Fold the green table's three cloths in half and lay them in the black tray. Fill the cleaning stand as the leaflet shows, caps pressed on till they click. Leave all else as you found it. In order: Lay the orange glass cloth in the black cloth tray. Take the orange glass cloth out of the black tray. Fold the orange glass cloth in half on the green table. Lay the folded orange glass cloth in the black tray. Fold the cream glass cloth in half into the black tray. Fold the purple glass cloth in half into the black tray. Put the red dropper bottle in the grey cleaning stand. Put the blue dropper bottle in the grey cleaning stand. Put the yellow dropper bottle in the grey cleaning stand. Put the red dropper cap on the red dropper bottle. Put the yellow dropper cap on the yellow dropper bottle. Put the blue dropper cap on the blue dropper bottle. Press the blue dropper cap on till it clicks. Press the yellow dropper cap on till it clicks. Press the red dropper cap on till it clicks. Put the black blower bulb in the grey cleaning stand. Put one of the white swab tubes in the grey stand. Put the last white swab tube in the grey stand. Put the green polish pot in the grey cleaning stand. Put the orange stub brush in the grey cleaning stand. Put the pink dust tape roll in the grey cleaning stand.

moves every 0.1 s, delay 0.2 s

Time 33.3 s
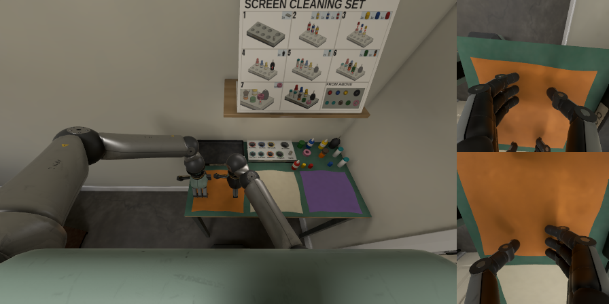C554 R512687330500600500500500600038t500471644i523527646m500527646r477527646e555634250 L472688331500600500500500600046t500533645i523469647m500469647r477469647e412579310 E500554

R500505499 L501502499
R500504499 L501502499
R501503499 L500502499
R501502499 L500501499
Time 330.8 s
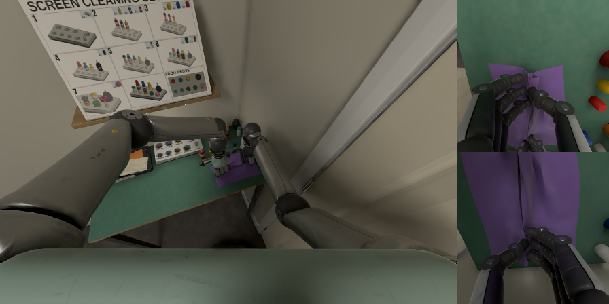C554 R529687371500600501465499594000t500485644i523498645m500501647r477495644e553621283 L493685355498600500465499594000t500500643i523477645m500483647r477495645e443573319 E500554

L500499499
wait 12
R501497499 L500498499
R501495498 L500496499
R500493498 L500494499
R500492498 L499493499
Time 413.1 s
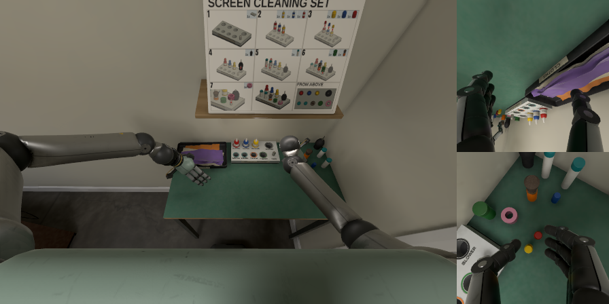C554 R589674363543587525557496418039t500471645i523527647m500528646r477527647e597623266 L467671348539589524447500585126t500575645i523426647m500426647r477426647e385566295 E500554

R502515500500506500500
R501508500500503500500
R500502499500501500500
hold
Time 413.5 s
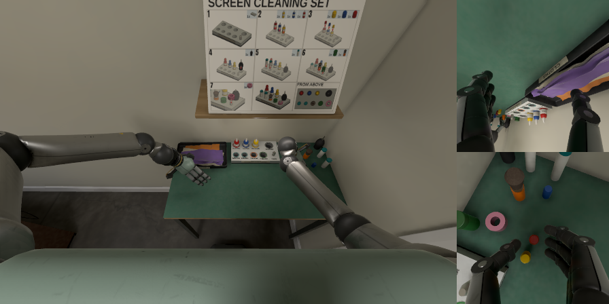C554 R592681363546587517543495410039t500471645i523527647m500528646r477527647e594623269 L467671348539589524447500585126t500575645i523426647m500426647r477426647e385566295 E500554

hold
hold
R502502499t500503500i500497500m500497500r500497500
R502504499i500499500m500499500r500499500
R502506499t500512497i500494499m500495499r500494499
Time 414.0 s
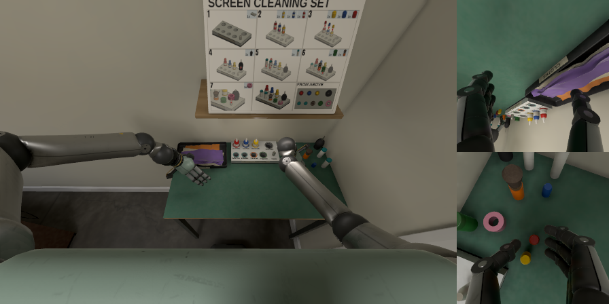C554 R592682363547587517543495410039t500471645i523527647m500528646r477527647e593624270 L467671348539589524447500585126t500575645i523426647m500426647r477426647e385566295 E500554

R502506499t500502500i500498500m500498500r500498500
R502506499t500504499i500497500m500498500r500497500
R502506499t500510497i500494499m500494499r500494499
R501505499t500498501i500500501m500499500r500500501
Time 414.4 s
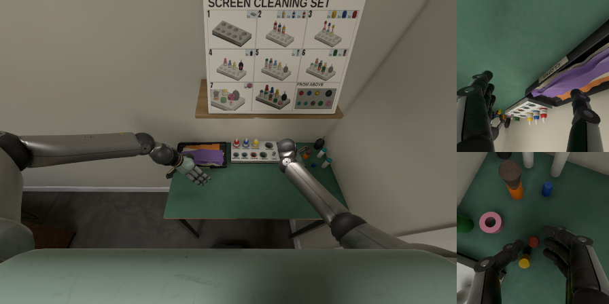C554 R593685363547587517543495410029t500477644i523523646m500524646r477523646e592624269 L467671348539589524447500585126t500575645i523426647m500426647r477426647e385566295 E500554

Rm500500501
R500500500i500503501r500503501
hold
R501501499r500503500
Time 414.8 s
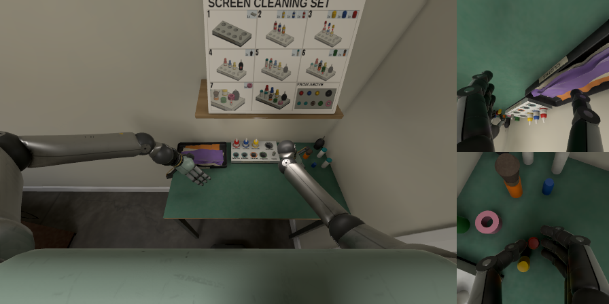C554 R593687363547587517543495410026t500479644i523522647m500522646r477521646e591625269 L467671348539589524447500585126t500575645i523426647m500426647r477426647e385566295 E500554

Rr500503500
hold
Rr500504501
R501500498t500501500i500497500m500498500r500501501
Rt500505500i500494500m500494500r500497501
hold
Rt500505500i500495500m500494500r500497501
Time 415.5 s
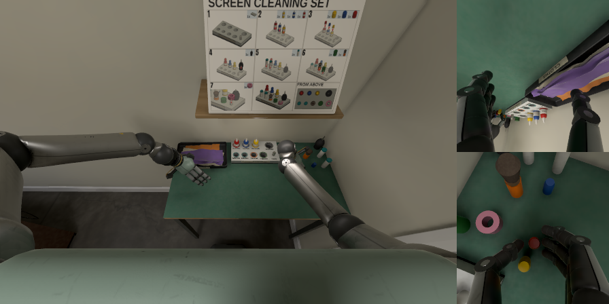C554 R593687363546587517543495410029t500476645i523522647m500523647r477522646e591625269 L467671348539589524447500585126t500575645i523426647m500426647r477426647e385566295 E500554

Rt500504500r500496500
Rt500502500m500499500r500499500
Rt500507497i500495498m500496498r500496499
Rt500512495i500493497m500493497r500493498
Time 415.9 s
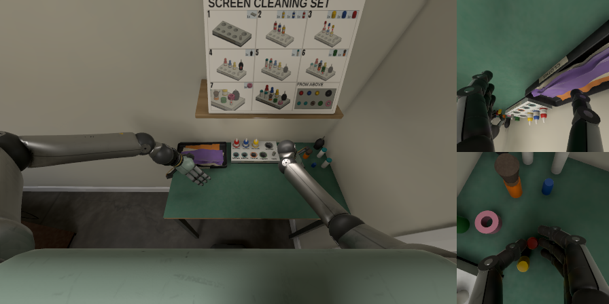C554 R593687363546587517543494410019t500481645i523517647m500517647r477520647e591625269 L467671349539589524447500585126t500575645i523426647m500426647r477426647e385566295 E500554

hold
Rt500509497m500492498r500492498
Rt500507498m500489497r500496499
Rt500506498i500499500
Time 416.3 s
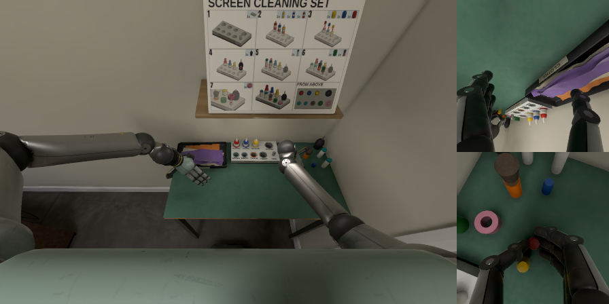C554 R593687363547587516543494410015t500485643i523511644m500518647r477517645e591625269 L467671348539589524447500585126t500575645i523426647m500426647r477426647e385566295 E500554

Rt500505499m500490497r500500501
Rt500504499i500500501m500492498
Rt500503499i500501501r500501501
R501500499t500502500i500502501m500493498
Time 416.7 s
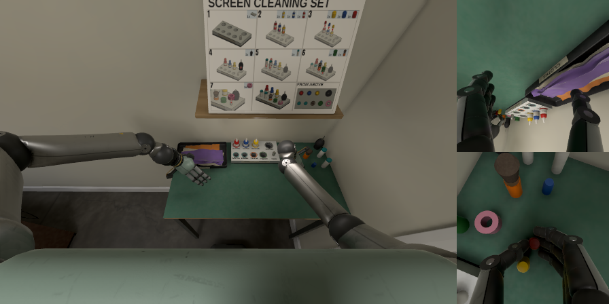C554 R593687363547587517543494410015t500485644i523510644m500518647r477515645e591625269 L467671348539589524447500585126t500575645i523426647m500426647r477426647e385566295 E500554

Rt500501500i500502501m500494498r500502501
Rt500499500i500503501m500495498r500503501
Rr500504501
R501499499m500496499
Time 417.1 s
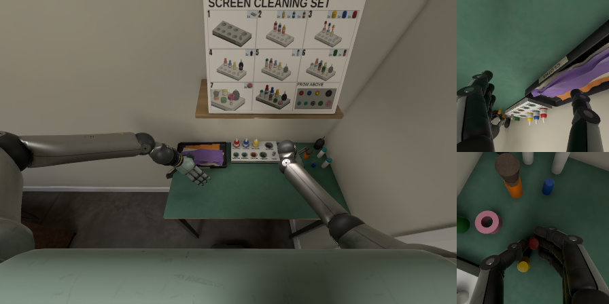C554 R593687363546587517543495410016t500484644i523511646m500518647r477515646e591625269 L467671348539589524447500585126t500575645i523426647m500426647r477426647e385566295 E500554

R501491499m500495499
R500482499500499500500t500503499r500502501
R494472501501494500500t500502499m500496499r500499500
R487468503501489499500m500497499
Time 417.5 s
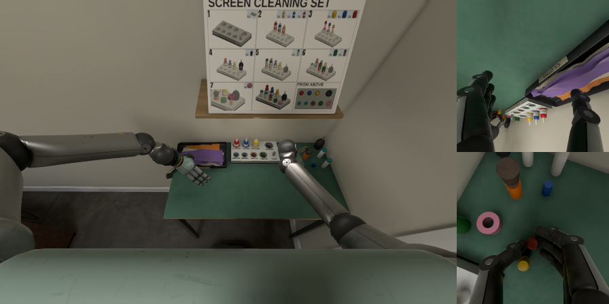C554 R593685363547587517543495410017t500482645i523513646m500516647r477518646e591624269 L467671348539589524447500585126t500575645i523426647m500426647r477426647e385566295 E500554

R480472505500487499500
R474478508500486499500
R471485509500484500500
R470489510501484500500
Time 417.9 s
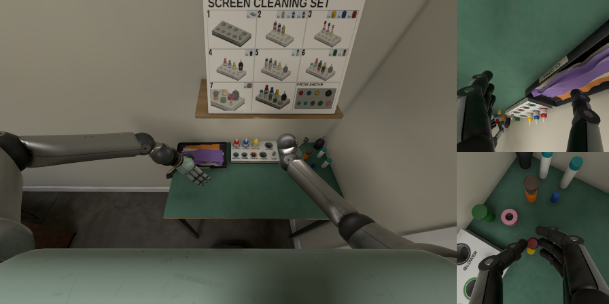C554 R586673365544586525557495418017t500482644i523513646m500516647r477518646e596622269 L467671348539589524447500585126t500575645i523426647m500426647r477426647e385566295 E500554

R468491511501484500500
R467492512501484500500
R465493513501484500500
R465494513501484499500
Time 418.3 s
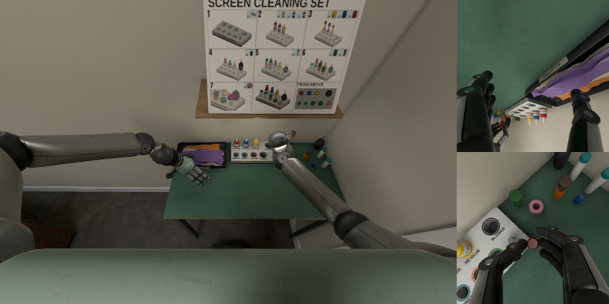C554 R572668371537586536575495435017t500482644i523513646m500516647r477518646e594623271 L467671348539589524447500585126t500575645i523426647m500426647r477426647e385566295 E500554

R465495514501484499500e486501506
R465496514501484500500
R466496513501485500500
R466496512500485500500
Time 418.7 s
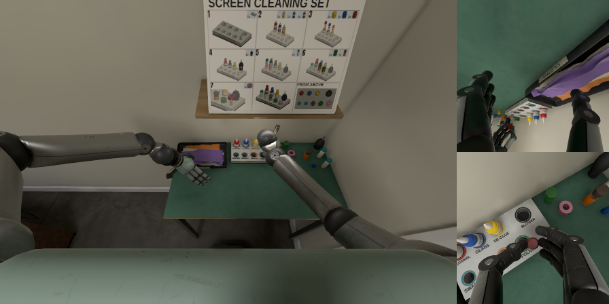C554 R557666377528585545589494455017t500482644i523513646m500516647r477517646e588623274 L467671348539589524447500585126t500575645i523426647m500426647r477426647e385566295 E500554

R466497512499486500500
R466497512500486500500
R466497512500486500500
R466497512499486500500
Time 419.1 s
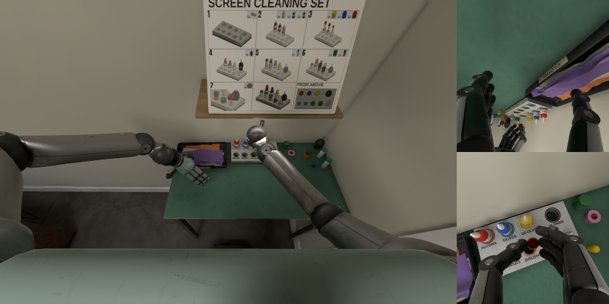C554 R541665383518585549597493475017t500482644i523513646m500516647r477517646e579624277 L467671348539589524447500585126t500575645i523426647m500426647r477426647e385566295 E500554

R468497513499487500500
R469498515500487500500
R472499515499489500500
R476499516498491500500
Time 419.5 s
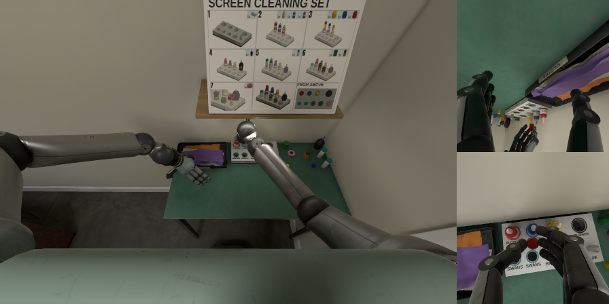C554 R526664389508585551600492496017t500482644i523513646m500516647r477517646e569623281 L467671348539589524447500585126t500575645i523426647m500426647r477426647e385566295 E500554

R483499513499494500500t500503500m500496499r500499500
R490499508499496501500
R497499503t500502500
R500499500t500503499
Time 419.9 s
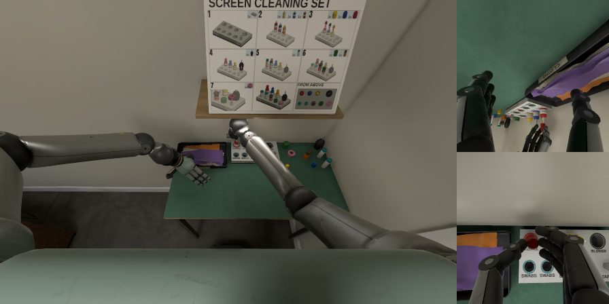C554 R516664396503587550599492508017t500482645i523513646m500516647r477517646e561619287 L467671348539589524447500585126t500575645i523426647m500426647r477426647e386566295 E500554

Ri500499500
hold
Rt500502499
Ri500501500m500497499
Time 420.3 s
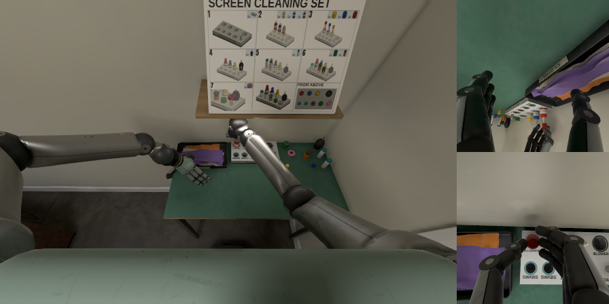C554 R515664396502587550599493509016t500482645i523513646m500516647r477517646e559618288 L467671348539589524447500585126t500575645i523426647m500426647r477426647e385566295 E500554

Rt500501500
hold
hold
hold
R502499499
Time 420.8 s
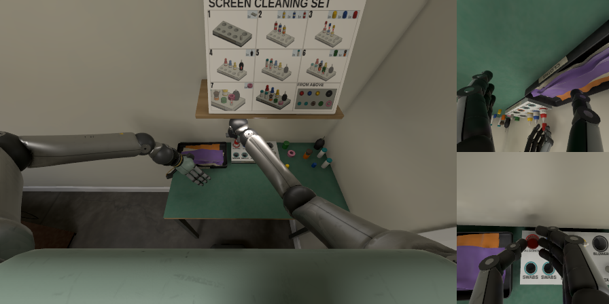C554 R515664396502587550599493509017t500481645i523513646m500516647r477517646e559618288 L467671348539589524447500585126t500575645i523426647m500426647r477426647e385566295 E500554

hold
Rr500501500
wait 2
R502499498500500501500
hold
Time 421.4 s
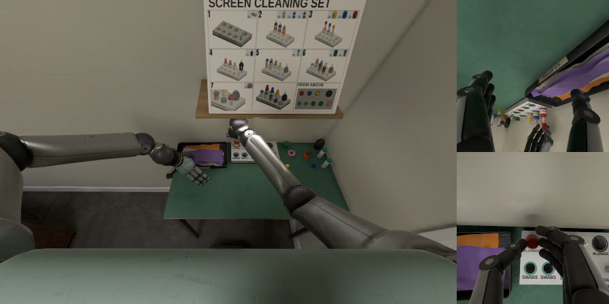C554 R515664396502587550599493509017t500481645i523513646m500516647r477517646e559618288 L467671348539589524447500585126t500575645i523426647m500426647r477426647e385566295 E500554

R503500499499500502500
R503500499499500503500
R502501499
R501502499500500501500t500502499e501498503
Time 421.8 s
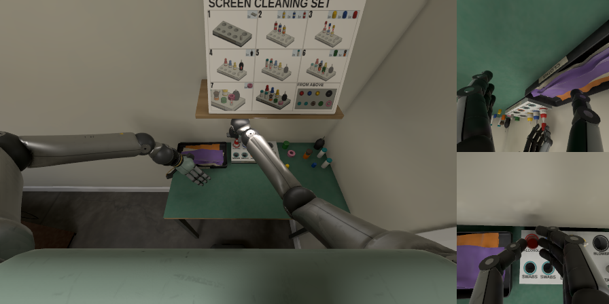C554 R516664396500587549599495509017t500481645i523513646m500516647r477517646e559619287 L467671348539589524447500585126t500575645i523426647m500426647r477426647e385566295 E500554

R501504499
R502505499
R501505499r500499500
R501503499t500503499i500499500
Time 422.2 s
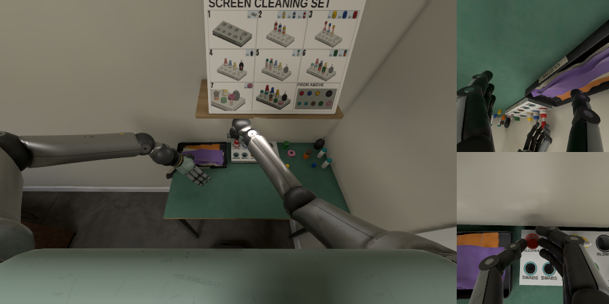C554 R516666396498587548600497509017t500482645i523513646m500516647r477517646e559619287 L467671348539589524447500585126t500575645i523426647m500426647r477426647e385566295 E500554

Rt500504499
hold
Rt500503499
hold
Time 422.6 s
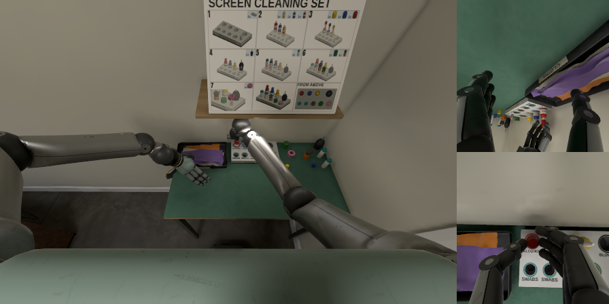C554 R516668396498587548600497509017t500482645i523513646m500516647r477517646e559619287 L467671348539589524447500585126t500575645i523426647m500426647r477426647e385566295 E500554

Rt500501500
Ri500501500
Rt500504499i500499500m500495499r500499500
R500499499
hold
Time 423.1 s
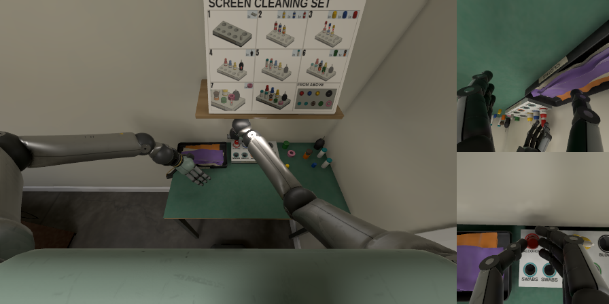C554 R516668396498587548600497509017t500482645i523513646m500517647r477517646e559619287 L467671348539589524447500585126t500575645i523426647m500426647r477426647e385566295 E500554

R500499498t500505499i500499500r500499500
R500500498
R501501499t500504499
R501502499t500503499m500494498
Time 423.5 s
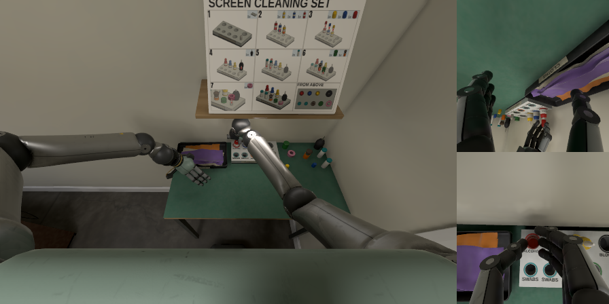C554 R516668396498587548600497509016t500483645i523512646m500517647r477516646e559619287 L467671348539589524447500585126t500575645i523426647m500426647r477426647e385566295 E500554

R501503499t500502499m500495499
R501503499
R501502499
R501501499t500503499m500495498
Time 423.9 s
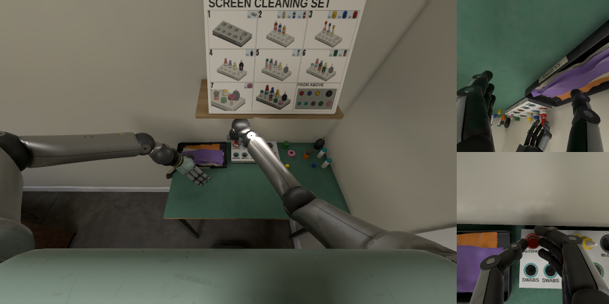C554 R516669396498587548600497509016t500483645i523511646m500517647r477515646e559619287 L467671348539589524447500585126t500575645i523426647m500426647r477426647e385566295 E500554

hold
hold
hold
R501501499
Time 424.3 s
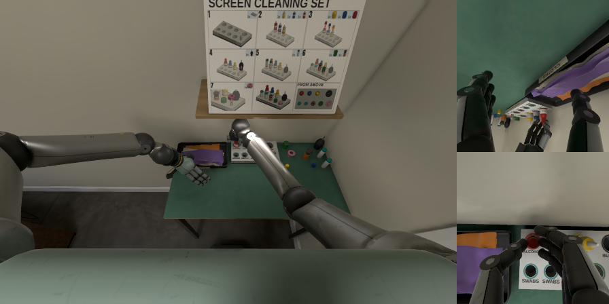C554 R516670396498587549600497509016t500483645i523511646m500516647r477515646e559619287 L467671348539589524447500585126t500575645i523426647m500426647r477426647e385566295 E500554

Rt500504499m500494499
R501502498t500505498
Rm500494498r500499499
R501503499i500499500
Rt500503499
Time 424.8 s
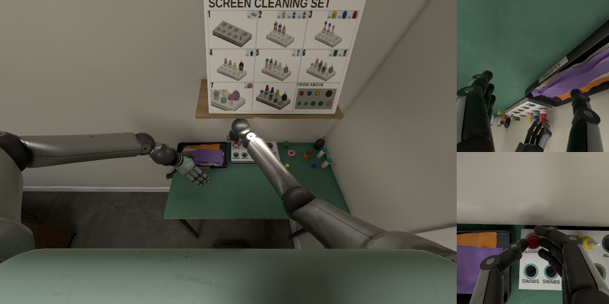C554 R516670396498587548600497509015t500483645i523511646m500517648r477515646e559619287 L467671348539589524447500585126t500575645i523426647m500426647r477426647e385566295 E500554

R501500499t500502500r500501501
hold
Ri500501500m500495499
hold
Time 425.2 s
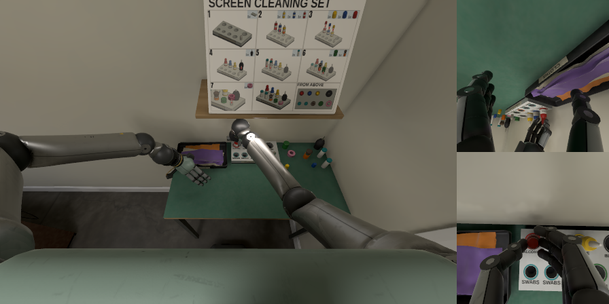C554 R516671396498587548600497509015t500483645i523511646m500516647r477515646e559619287 L467671348539589524447500585126t500575645i523426647m500426647r477426647e386566295 E500554

hold
R501499499
R501498499
R501497499
R501496499
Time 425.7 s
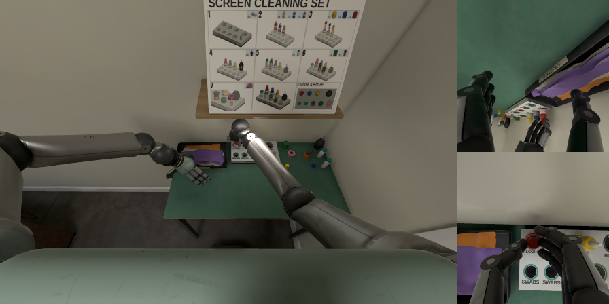C554 R516671396498587548600497509015t500483645i523511646m500516647r477515647e559619287 L467671348539589524447500585126t500575645i523426647m500426647r477426647e385566295 E500554

hold
Rm500496499
Rt500502499
hold
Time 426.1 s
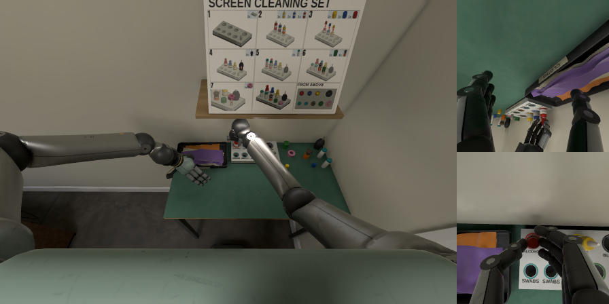C554 R516670396498588548600497509015t500483645i523512646m500516647r477515647e559619287 L467671348539589524447500585126t500575645i523426647m500426647r477426647e385566295 E500554

hold
R501497499
R501495499t500503499m500495498
R501494499
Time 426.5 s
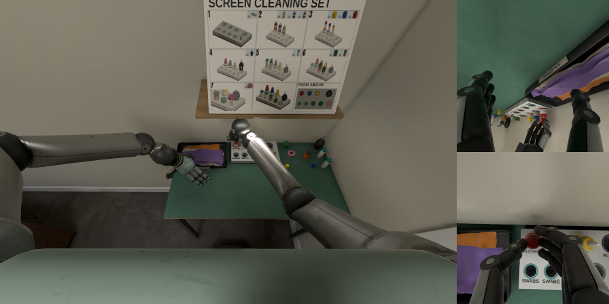C554 R516670396498588548600497509016t500483645i523512646m500516647r477515647e559619287 L467671348539589524447500585126t500575645i523426647m500426647r477426647e385566295 E500554

R501495499
R501496499
R501498499
hold
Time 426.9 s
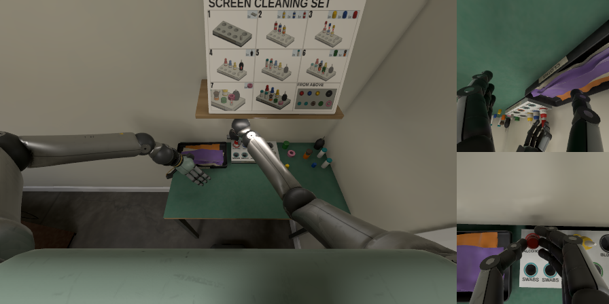C554 R516668396498587548600497509016t500483645i523512646m500516647r477515647e559619287 L467671348539589524447500585126t500575645i523426647m500426647r477426647e385566295 E500554

hold
R501500499
R501502499
R501504499
R501505498
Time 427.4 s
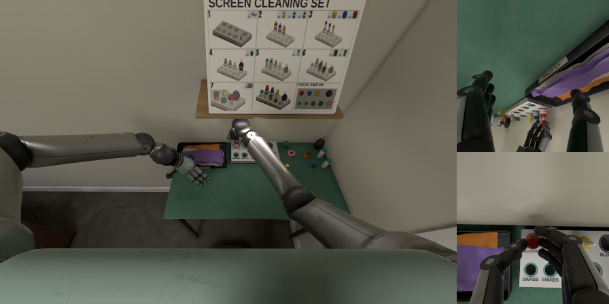C554 R516668396498587548600497509016t500483645i523512646m500516647r477515647e559619287 L467671348539589524447500585126t500575645i523426647m500426647r477426647e385566295 E500554

R501504498
R501502499
hold
hold
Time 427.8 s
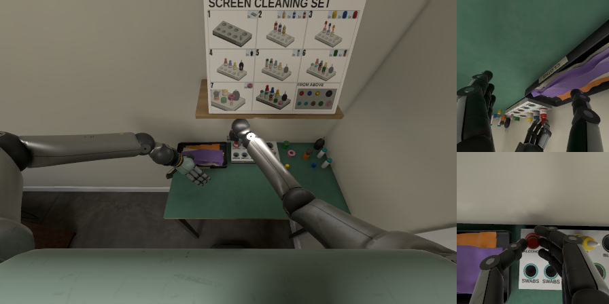C554 R516670396498588548600497509016t500483645i523512646m500516647r477515647e559619287 L467671348539589524447500585126t500575645i523426647m500426647r477426647e385566295 E500554

hold
Rt500502499m500498499
Rt500501500m500499500
Rt500499500i500501500m500501500r500501500
hold
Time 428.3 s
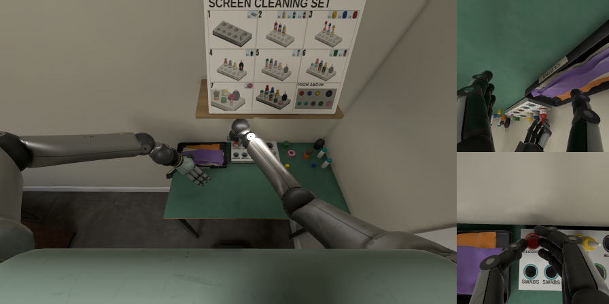C554 R516670396498587548600497509016t500483645i523512646m500516647r477515647e559619287 L467671348539589524447500585126t500575645i523426647m500426647r477426647e385566295 E500554

Rt500498500i500502500m500501500r500502500
Rt500498500i500502500m500501500r500502500
Rt500495500i500505500m500504500r500504500
Rt500497500i500506500
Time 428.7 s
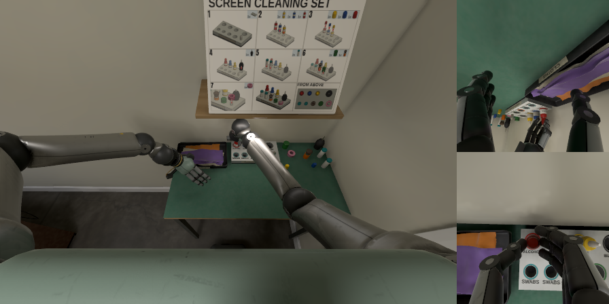C554 R516670396498587548600497509019t500481645i523512646m500518647r477516647e559619287 L467671348539589524447500585126t500575645i523426647m500426647r477426647e385566295 E500554

Ri500506500m500502499
hold
hold
hold
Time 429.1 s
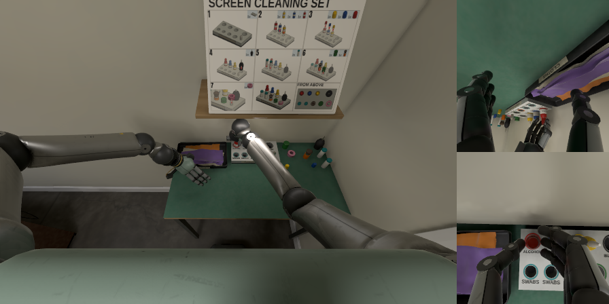C554 R516670396498587548600497509025t500478645i523518646m500521647r477520647e559619287 L467671348539589524447500585126t500575645i523426647m500426647r477426647e385566295 E500554

R501497499
R500493499
R500490499
R501487499
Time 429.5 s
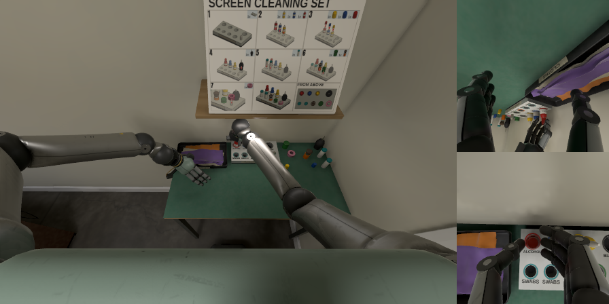C554 R516670396498588548600497509025t500478645i523520646m500521647r477520647e559619287 L467671348539589524447500585126t500575645i523426647m500426647r477426647e385566295 E500554

R502487499
R503491499
R503495499
hold
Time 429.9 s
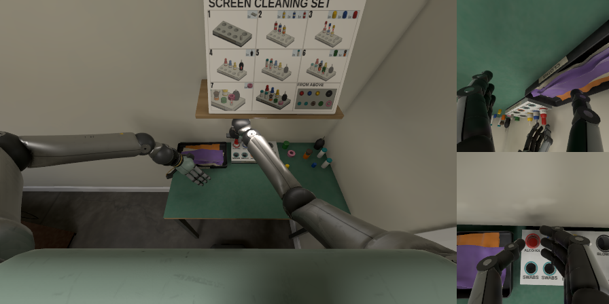C554 R516665396498587548599497509025t500478645i523520646m500521647r477520647e559619287 L467671348539589524447500585126t500575645i523426647m500426647r477426647e385566295 E500554

hold
R502499499t500503500m500498500r500498500
R503498499t500506500i500496501m500495500r500495500
R504499499
R505499499t500506500i500496500m500495500r500495500
